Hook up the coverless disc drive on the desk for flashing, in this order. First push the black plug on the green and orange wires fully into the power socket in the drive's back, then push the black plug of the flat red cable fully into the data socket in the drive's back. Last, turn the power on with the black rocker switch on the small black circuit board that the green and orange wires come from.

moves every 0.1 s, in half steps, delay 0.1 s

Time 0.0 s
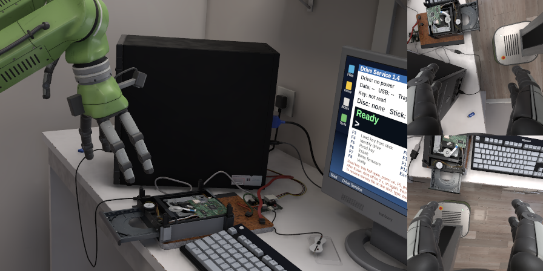C518 R468586470525596511561494421126t518426647i518574647m482574647r482426647e388558434 L432576556525595481408517466126t518574647i518426647m482426647r482574647e359547527

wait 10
Lt500492503i500504502m500504502r500496502
Lt500463510i500519507m500519507r500486506
Lt500431507i500542510m500542510r500463510
Lt500411489i500553507m500553507r500443507
Lt500425476i500548502m500548502r500455504
Lt500458479i500529499m500529499r500474500
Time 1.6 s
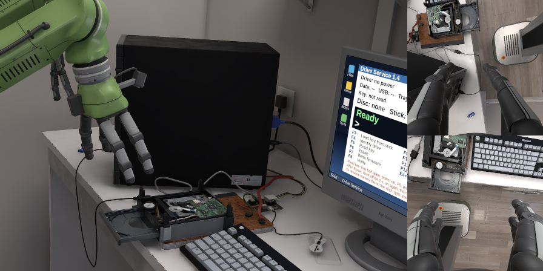C518 R468586470525596511561494421126t518426647i518574647m482574647r482426647e388558434 L432576556525595481408517466027t518505655i518462657m482462657r482541656e359547527

Li500510499m500507500
Lt499484488i500518497m500501499r500493498
Lt495495495i500528488m500510491r500490490
Lt488510500i500524472m500507474r500491474
Lt486517501i500518458m500503459r500500459
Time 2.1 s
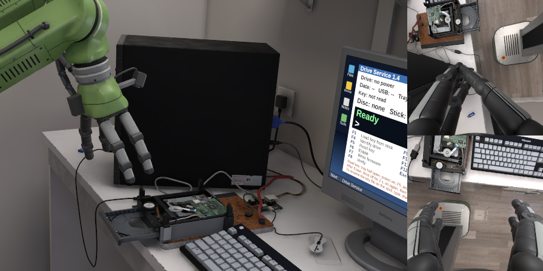C518 R468586470525596511561494421126t518426647i518574647m482574647r482426647e388558434 L432576556525595481408517466000t517479645i518472656m482491654r482509654e359547527

Lt488517501i500512459m500495462r500504464
Lt496510500i500503473m500494476r500503479
Lt496508500i500497491m500496491r500503491
Lt498504501i500498497m500498497
Li500499498
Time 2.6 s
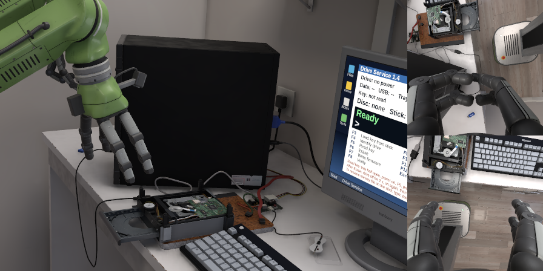C518 R468586470525596511561494421126t518426647i518574647m482574647r482426647e388558434 L432576556525595481408517466000t502499646i518488611m482490610r482510611e359547527

Li500500499r500501499
R503500500500502500500
R508500499500506497500
R514500498499510494500 Lt500499500i500501499
R517500498499512492500
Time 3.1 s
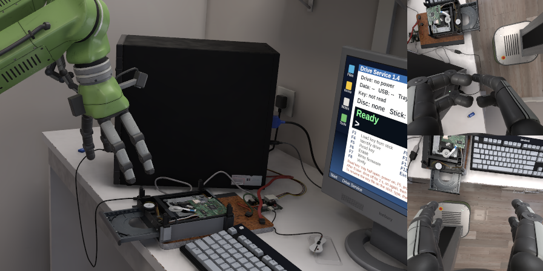C518 R468586469525596510559493420126t518426647i518574647m482574647r482426647e389558434 L432576556525595481408517466000t500501646i518488609m482489608r482511608e359547527

R522498497499516492500e507502498
R530498497500520490500e508502499
R535498496501522486500e511504498
R541496495500526483500e511508498
R548492493501530478500e514504498
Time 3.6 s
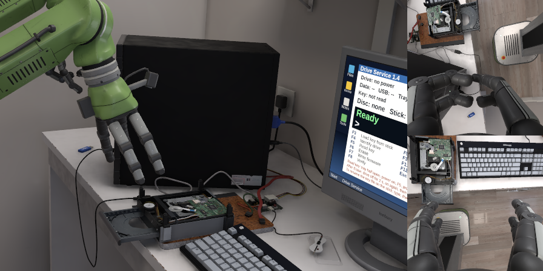C518 R476586469535594505545488411126t518426647i518574647m482574647r482426647e391559434 L432576556525595481408517466000t500500646i518488608m482489608r482511608e359547527

R556488492502532474500e514504498
R563482489501534468500e516506499
R568476486503536462500e514508501
R573468482507538458500e514508501
R576458484507536453500e515506504
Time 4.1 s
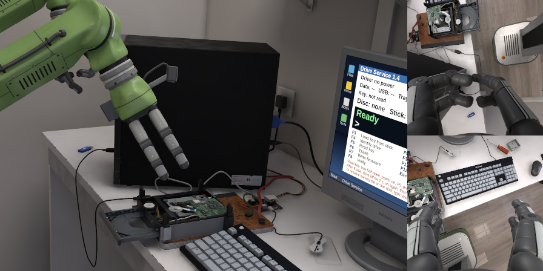C518 R492582466556582493513483402126t518426647i518574647m482574647r482426647e395561434 L432576556525595481408517466000t500500646i518488608m482489608r482511608e359547527

R577450490511532448500e515506504
R577440497514528444500e515508504
R574432505518524439500e516508505
R569426518522516437500e516506505
R561422532526508437500e515506506
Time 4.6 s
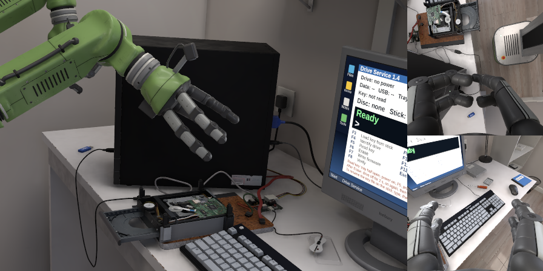C518 R513568463584551480479497402126t518426647i518574647m482574647r482426647e400563436 L432576556525595481408517466000t500500646i518488608m482489608r482511608e359547527

R553418546528498439500e517506508
R543416559531488441500e517506508
R531420575533480442500e516506509
R521424590534470448500e516506509
R509430602530460453500e517504510
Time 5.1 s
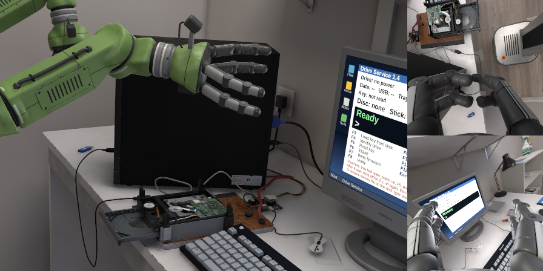C518 R527546477599505490489534407126t518426647i518574647m482574647r482426647e406564439 L432576556525595481408517466000t500500646i518488608m482489608r482511608e359547527

R499438606524454458500e514504511
R489450609513448462500e513506510
R481464606495446466500e510504510
R473480604479448472500e508502509
R466498607468448479500e510502510
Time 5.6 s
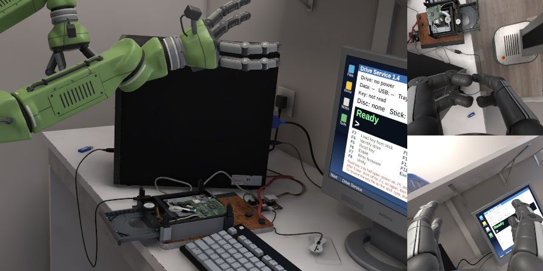C518 R526530506591470528540543419126t518426647i518574647m482574647r482426647e410565442 L432576556525595481408517466000t500500646i518488608m482489608r482511608e359547527

R458516611464448488500e514504511
R456536607463450500500e518504513
R461556593462458511500e519502514
R471572573459468519500e519502514
R482584551457478525500e519502514
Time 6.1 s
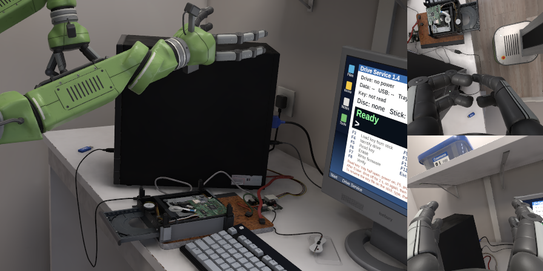C518 R516536535567480571574518435126t518426647i518574647m482574647r482426647e414565445 L432576556525595481408517466000t500500646i518488608m482489608r482511608e359547527

R493588527455488527500e518502513
R504586505457500528500e516500512
R511580488460508527500e514498511
R516572475464516525500e514498511
R520562463468522523500e514502511 Le500498500
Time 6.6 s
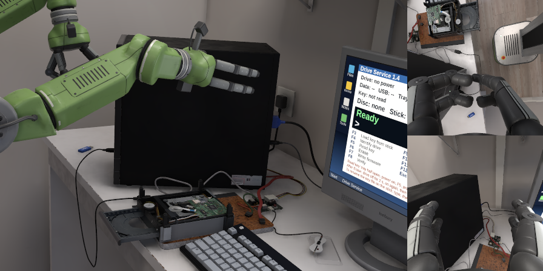C518 R515560541562523575575512435126t518426647i518574647m482574647r482426647e418566448 L432576556525595481408517466000t500500646i518488608m482489608r482511608e359547527

R521552455472524521500e510500510
R521540451475526517500e510498510
R520530453479526512500e510498510
R518522456483524510500e510500510 Le500498500
R514516461485522506500
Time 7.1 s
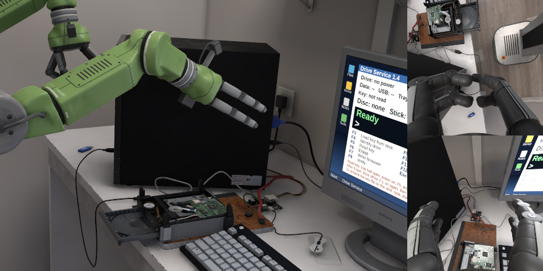C518 R521574529569550552557506418126t518426647i518574647m482574647r482426647e420566450 L432576556525595481408517466000t500500646i518488608m482489608r482511608e359547527

R509510467488518506500
R506506475492514504500
R505502484494510501500
hold
hold
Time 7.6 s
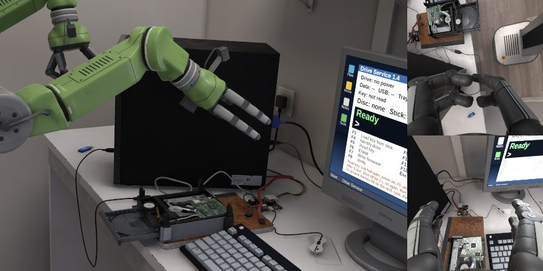C518 R524578521573557537545500411126t518426647i518574647m482574647r482426647e422566451 L432576556525595481408517466000t500500646i518488608m482489608r482511608e359547527

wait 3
R497498498
hold
R497498498
hold
hold
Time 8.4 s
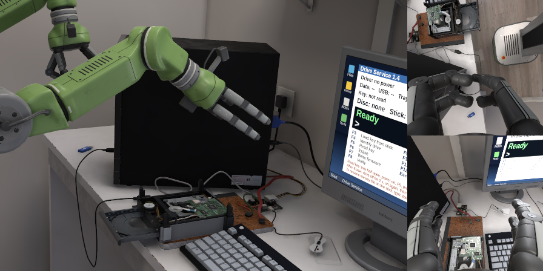C518 R524577521574557536544500410126t518426647i518574647m482574647r482426647e422565451 L432576556525595481408517466000t500500646i518488608m482489608r482511608e359547527

hold
R498508499e502512501 L498508499
R498522499e502528501 L498524499
R498538499e500542500 L498540499e500542500
R498548499e502552501 L498550499e500554500
R498558499e500556500 L498558499e500558500
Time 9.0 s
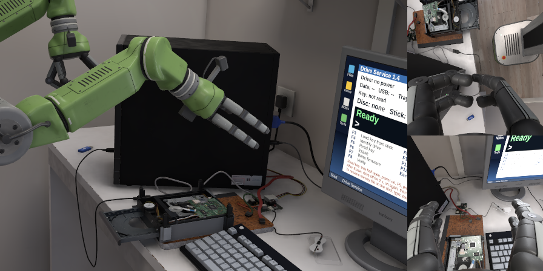C518 R524584521574557536544500410126t518426647i518574647m482574647r482426647e422571451 L432583556525595481408517466000t500500646i518488608m482489608r482511608e359552527

R498562499e498554499 L498562499e498558499
R498556499e498550499 L498554499e498554499
R498548499e500548500 L498548499e500550500
R498540499e502546501 L498542499e500544500
R498534499e503544502 L498534499e502538501
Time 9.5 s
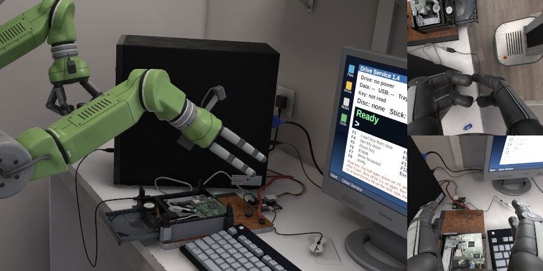C518 R524599521574557536544500410126t518426647i518574647m482574647r482426647e421584451 L432598556525595481408517466000t500500646i518488608m482489608r482511608e358566526

R498518499e503528502 L498518499e502524501
hold
hold
hold
hold
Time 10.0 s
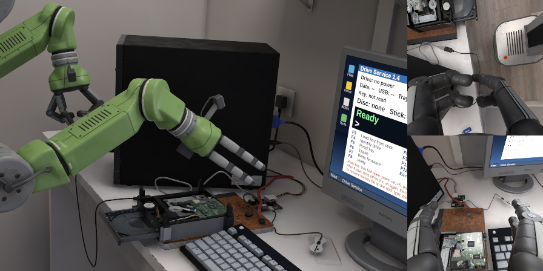C518 R524602521574557536544500410126t518426647i518574647m482574647r482426647e422591451 L432601556525595481408517466000t500500646i518488608m482489608r482511608e359572527

R500502503499498502500t500503500i500497500m500497500r500503500 L506500489502502497500
R504504505495494504500t500509500i500491500m500491500r500509500 L513500480504506495500
R505504506494492505500t500512500i500488500m500488500r500512500 L520500470505508494500
R504506508494490505500t500510500i500489500m500489500r500511500 L526502465504510491500
R507508510492488507500t500507500i500489500m500489500r500511500 L531504458507512488500
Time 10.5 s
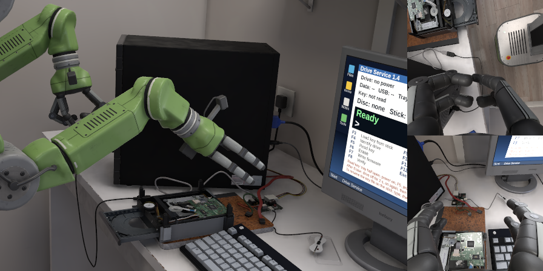C518 R525603522570560537548498412110t518437647i518563647m482563647r482437647e424590453 L435601551527595483407521470000t500500646i518488608m482489608r482511608e358574527

R509510512490486507500t500505500i500489500m500489500r500511500 L533506452508512486500
R510508513488484509500t500505500i500489500m500489500r500511500 L536510447508514486500
R510510513488484509500t500506499i500489499m500489499r500511499 L539512444509516484500
R512512514488484509500t500508500i500489495m500489495r500511495 L544514441510518483500
R511512516487482510500t500508500i500488490m500488490r500512490 L545518439509518482500
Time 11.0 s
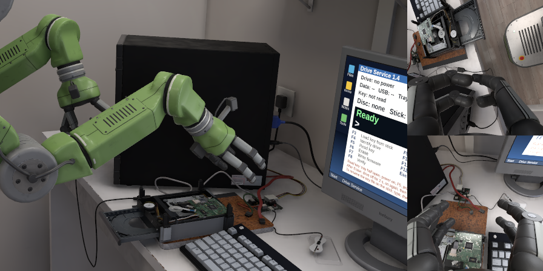C518 R527606526560569540560494420083t518447647i518546646m482546646r482454646e430588457 L446604538537592486407535485000t500500646i518489608m482489608r482511608e357581529

R511512516486480512500t500509498i500487485m500487485r500513485 L545524439509518482500e499520512
R511514516486480512500t500509495i500489489m500489489r500511489 L544526438509518482500e497512508
R512516517486480512500t500509492i500490494m500490494r500510494 L544530438510518483500e501514508
R512516517486480512500t500509488i500491498m500491498r500509498 L544532441511518481500
R512516517486480512500t500511489i500494499m500494499r500506499 L543534442510518480500
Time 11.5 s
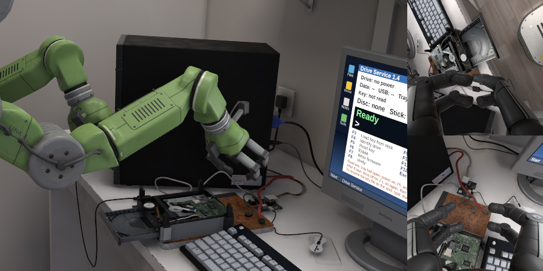C518 R531611531546580540574491433049t518462640i518527631m482527631r482473631e440584463 L458611522548587488413549504000t500500646i518489608m482489608r482511608e357586531

R511516518484478511500t500509493i500495500m500495500r500506500 L540538445509518482500
R511518518484478511500t500508497i500496500m500496500r500504500 L538542449508518483500
R511520516484480511500t500507499 L536542455509518484500
R511518516486480512500t500506500 L531542461509516484500
R509518514486480512500t500504500 L528542469509514484500
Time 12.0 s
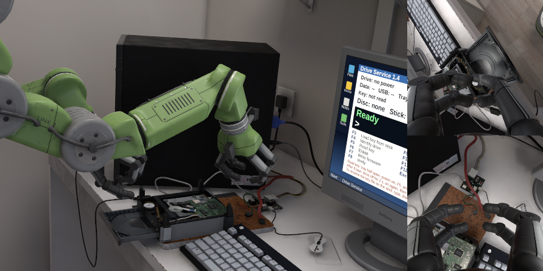C518 R534617535530589535586491450028t518476631i518520631m482520631r482480631e452578470 L470621509558580487423559522000t500500646i518489608m482489608r482511608e360590532

R509518512486480512500t500500499i500497499m500497499r500502499 L523542475507512488500
R506520512487482510500t500503498i500493497m500493497r500507497 L520538483506512489500
R507518510488482509500t500502500i500501500m500501500r500499500 L518530493504510491500
R506518509488484509500i500503501m500503501r500498501 L516522502503506492500
R504516508488486509500t500500501 L510512503502504494500
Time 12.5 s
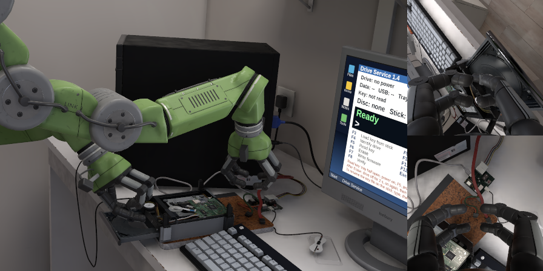C518 R536622538515595528594495466021t518480630i518517629m482517629r482483630e462571477 L476630503564575485431565532000t500500646i518489608m482489608r482511608e362593532

R502516507490486507500 L506504502
R502514504491486506500 L505500504
R499512502492488504500 L505500504
R500510500494492505500 L503500502
R498510499495494504500 L502498501
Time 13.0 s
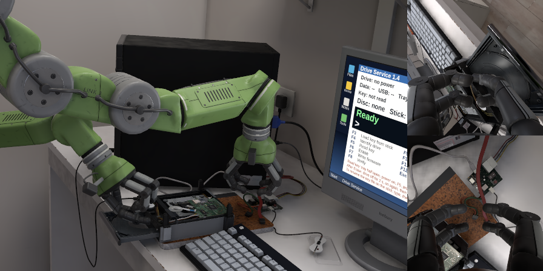C518 R536627540505598520598499478024t518480631i518520630m482520630r482481631e469564483 L478632504565574484433566534000t500500646i518489608m482489608r482511608e363594532

R498516499 L502498501
R497524500
R498526499500500500500
R498528499
R498528499 Lt499500501
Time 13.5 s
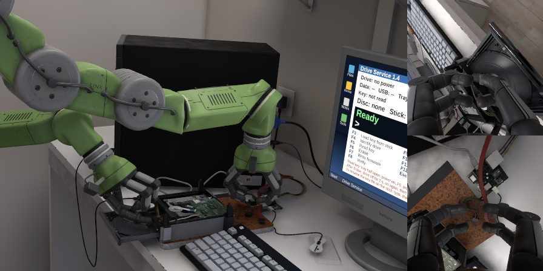C518 R537633539503598519598500480024t518480631i518520630m482520630r482481631e471563484 L479632505565574484433566534000t501500646i518489608m482489608r482511608e363594532

R498526499
R498516499
hold
hold
hold
R501502498500514500500 Lt500500499
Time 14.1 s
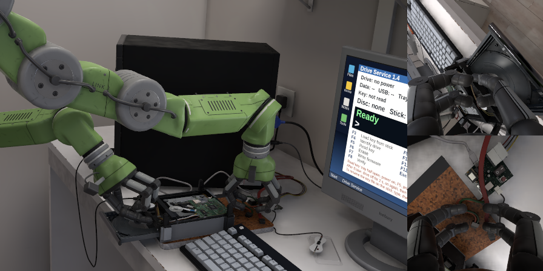C518 R537637539504598519598500480024t518480631i518520630m482520630r482481631e471563485 L479631505565574484433566534000t500500647i518489608m482489608r482511608e363594532

R502504497500530500500
R502504497500536500500
R502504497500536500500
R504504498500536500500
R502504497500534500500
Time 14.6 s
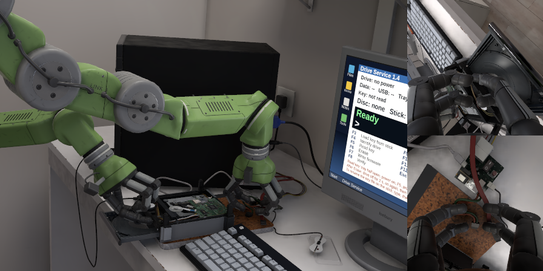C518 R538638539508598517591501458024t518480631i518520630m482520630r482481631e470564485 L479632505565574484433566534000t500500647i518489608m482489608r482511608e363594532

R502500497501522498500
R500500497
hold
hold
hold
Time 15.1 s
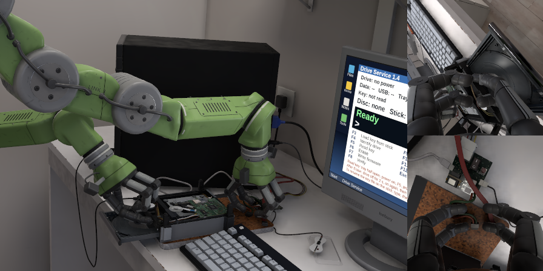C518 R539639539511598516582500443024t518480631i518520630m482520630r482481631e470564484 L479632505565574484433566534000t500500647i518489608m482489608r482511608e363594532

hold
R499498502500504500500
Rt500504500i500497500m500497500r500503500
R499498502500504500500t500506500i500495500m500495500r500505500
Rt500506500m500495500r500505500
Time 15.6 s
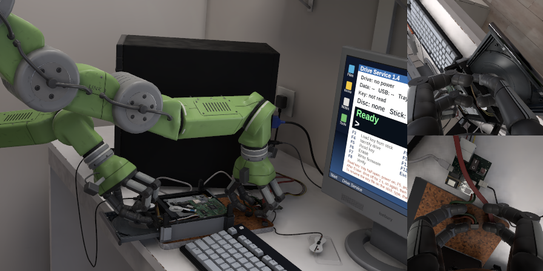C518 R539639539511598516582500442023t518481631i518519630m482519631r482481631e470564485 L479632505565574484433566534000t500500647i518489608m482489608r482511608e363594532

Ri500495500m500495500r500505500
Rt500503500i500495500m500495500r500505500
Ri500495500m500495500r500505500
Rt500503500i500496500m500500499r500500499
Rt500501499i500497499m500496498r500504498 Lt500500501
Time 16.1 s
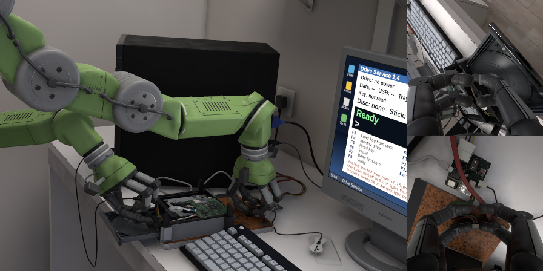C518 R539639539511598516581500441008t518488631i518512630m482513631r482487631e470564485 L479632505565574484433566534000t500500647i518489608m482489608r482511608e363594532

Rt500502498i500495497m500492496r500508496
Rt500502498
hold
Rt500502499i500497499m500491496r500509496 Lt500500499
Rt500502499i500497499m500490496r500510496
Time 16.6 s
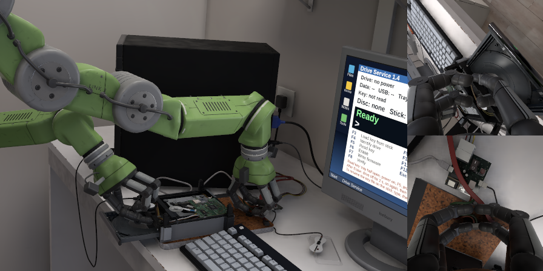C518 R539639539511598516581500441000t518491629i518506628m482513631r482488631e470564485 L479631505565574485433566534000t500500648i518489608m482489608r482511608e363594532

Rt500502499i500497499m500489495r500511495
Rt500503499i500496498m500488494r500512494
Rt500503499i500496498m500487494r500513494
Rt500504499i500495498m500486493r500514493
Rt500498502i500505503m500496499r500503499
Rt500498502m500495499r500504499
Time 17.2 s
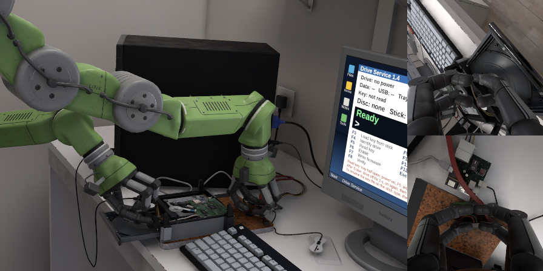C518 R539639539511598516581500441000t518493629i518504628m482513631r482488632e470564485 L479632505565574485433566534000t500500647i518489608m482489608r482511608e363594532

hold
Rm500494498r500505498
Rm500494498r500506498
Rm500493497r500506497
Rr500507497
Rm500492497
Rm500491496r500508496
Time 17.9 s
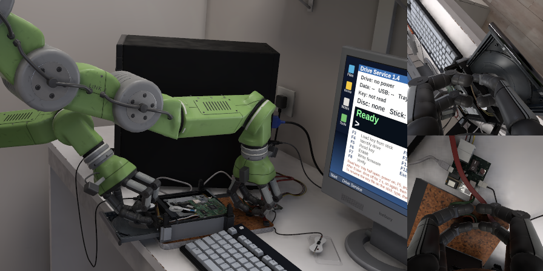C518 R539639539511598516581500441002t518491630i518509630m482513632r482487632e470564485 L479632505565574485433566534000t500500647i518489608m482489608r482511608e363594532

Rr500509496
Rm500490496
Rr500510495
R497498500m500489495
R497494500r500511494
R498488499m500488494r500512494
R498480499500502500500
R497476498496510502500m500487493r500513493
R494476495494518505500m500487492
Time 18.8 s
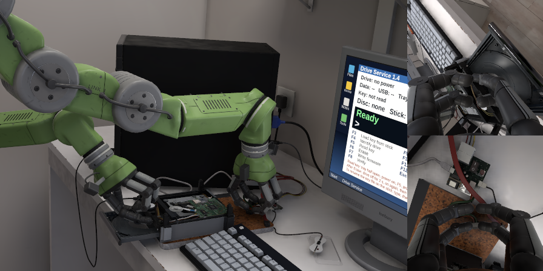C518 R539637539511598516581500441002t518491630i518509630m482512633r482487632e470564485 L479632505565574484433566534000t500500647i518489608m482489608r482511608e363594532

R486476492495524506500m500486492r500514492
R476480485494528508500m500486491
R471484481493530510500m500485491
R468492479491530508500r500515491
R468498479491530508500m500484490r500516491
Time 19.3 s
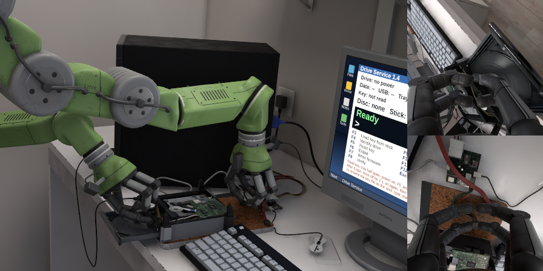C518 R535632536508599509566501425003t518491630i518509630m482512632r482487632e468562485 L479632505565574484433566534000t500500647i518489608m482489608r482511608e363594532

R471500481493528510500r500516490
R474500485494524508500m500484489r500517490
R478500489495518506500m500483488r500517489
R488498493498510503500r500518489
Rm500482488 Lt500500501
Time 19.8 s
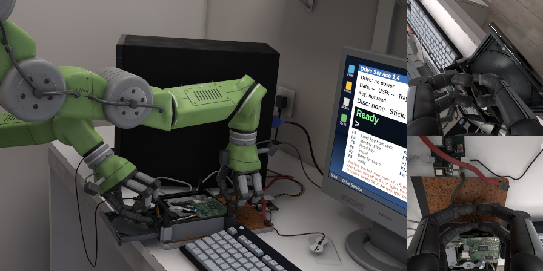C518 R528632532502600502546500411003t518491630i518509630m482512632r482487632e465562484 L479632505565574484433566534000t500500647i518489608m482489608r482511608e363594532

Rr500519488
Rm500482487
Rm500481487r500520487
Rm500481486r500520486
R496498499m500480486r500521486 Lt499499499
R494498498
R492500497501500498500m500480485r500522485
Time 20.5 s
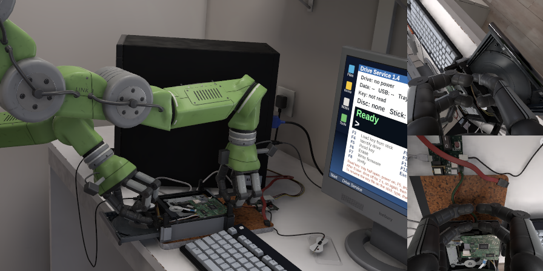C518 R527632531501600501545500411003t518491630i518509630m482512632r482487632e465562484 L479632505565574484433566534000t500500647i518489608m482489608r482511608e363594532

R494498498m500479485r500522484 Lt499500499
R494498498501500498500m500479484
R492498497r500523483 Lt500499499
Rm500478483 Lt500495498
R496500495r500524482 Lt500499500
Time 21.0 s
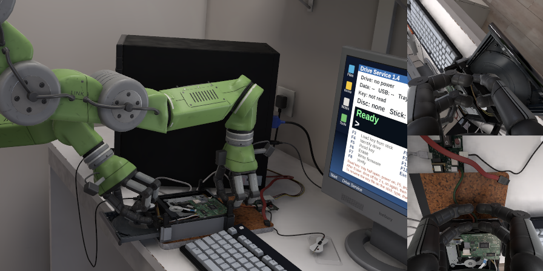C518 R526632531503600502545501411003t518491630i518509630m482512632r482487632e463563483 L479632505565574484433566534000t500501647i518489608m482489608r482511608e363594532

Lt500499499
R495500496m500477482r500525481 Lt500501500
R496500499
R496502499r500525480
R494500498502500494500m500476481r500526480e488520493 Le503498500
R495496496507500488500r500526479
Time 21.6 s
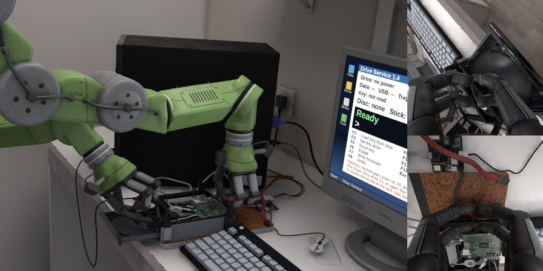C518 R526632531503600502545501411003t518491630i518509630m482512632r482487632e463564483 L479631505565574485433566534000t500501647i518489608m482489608r482511608e363594532

R495496496508500483500
R495494496508500483500m500475480r500527478
R494494498507500488500
Rm500474479
Rr500528477
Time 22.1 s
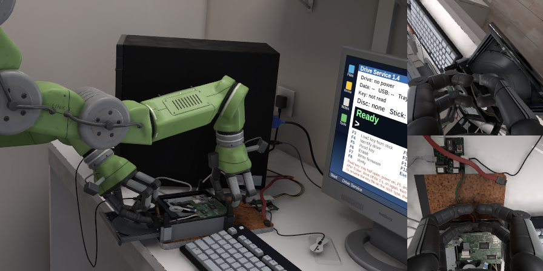C518 R525631530515599508545501411003t518491630i518509630m482512632r482487632e455571478 L479631505565574484433566534000t500500647i518489608m482489608r482511608e363593532

hold
Rm500473478
R498498499501500498500r500528476 Lt500499500
R497496498502500497500m500473477
hold
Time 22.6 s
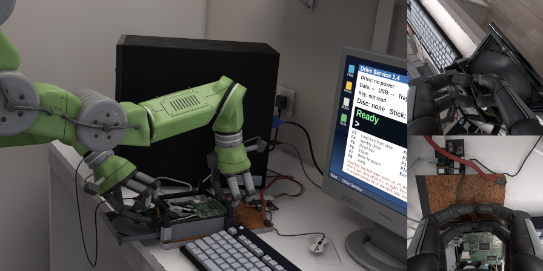C518 R525631530516598509545501411003t518491630i518509630m482512632r482487632e455572477 L479632505565574484433566534000t500500647i518489608m482489608r482511608e363593532

R494498498
hold
R494498498m500472476
hold
R494498495
R494498495
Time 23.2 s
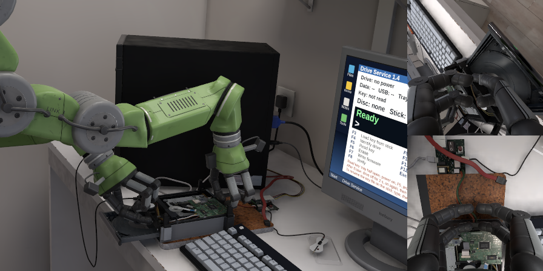C518 R525631530517598509545501411003t518491630i518509630m482512632r482487632e454572477 L479632505565574484433566534000t500500647i518489608m482489608r482511608e363593532

hold
R494498498
hold
R496498499
R500498500
R502498501
R504498501
